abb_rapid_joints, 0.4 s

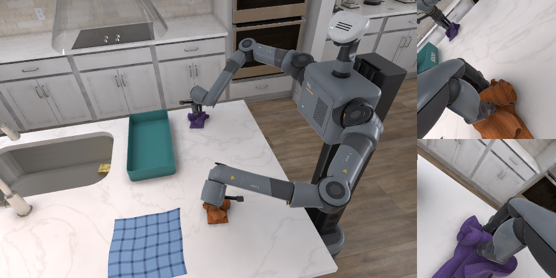R joints 75 72 -94 99 66 -91 141, 579 -406 28, 1 0 -100, -6 -100 0, 10, tips 16 25 124, 24 51 125, 6 53 125, -13 49 121. L joints 52 53 -45 80 106 -80 -71, 593 201 26, 1 0 -100, 17 99 0, 13, tips 17 -31 123, 25 -61 125, 6 -60 125, -13 -56 122. Torso joints 692. Base. Camera 714 810 899, -12 -74 -66, -98 20 -5
T_ROB_R: MoveAbsJ [75.0,71.9,-94.2,98.6,66.3,-91.0,140.7], vmax, fine, tool0;
T_ROB_R: g_MoveTo 10.4;
T_ROB_R: Set_thumb [16.2,25.2,124.2];
T_ROB_R: Set_index [23.8,51.2,125.2];
T_ROB_R: Set_middle [5.6,53.1,125.1];
T_ROB_R: Set_ring [-12.7,49.1,121.0];
T_ROB_L: MoveAbsJ [51.7,53.3,-45.0,80.3,106.2,-80.5,-71.3], vmax, fine, tool0;
T_ROB_L: g_MoveTo 13.3;
T_ROB_L: Set_thumb [16.6,-30.8,123.1];
T_ROB_L: Set_index [24.8,-61.2,124.6];
T_ROB_L: Set_middle [5.6,-60.0,124.8];
T_ROB_L: Set_ring [-13.4,-56.1,121.7];
Set_torso [692.2];
Set_base [0.0,0.0,0.0];

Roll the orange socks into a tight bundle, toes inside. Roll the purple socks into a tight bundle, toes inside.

T_ROB_R: MoveAbsJ [75.4,75.5,-91.3,100.3,70.7,-89.1,137.7], vmax, fine, tool0;
T_ROB_R: g_MoveTo 0.5;
T_ROB_R: Set_thumb [21.2,66.1,108.0];
T_ROB_R: Set_index [21.8,28.4,114.2];
T_ROB_R: Set_middle [5.6,41.2,119.1];
T_ROB_R: Set_ring [-12.8,44.0,118.5];
T_ROB_L: MoveAbsJ [54.3,54.8,-47.1,84.3,102.2,-81.8,-66.2], vmax, fine, tool0;
T_ROB_L: g_MoveTo 0.0;
T_ROB_L: Set_thumb [20.6,-63.7,109.0];
T_ROB_L: Set_index [22.8,-41.4,116.6];
T_ROB_L: Set_middle [5.6,-49.0,120.5];
T_ROB_L: Set_ring [-13.4,-53.8,120.7];
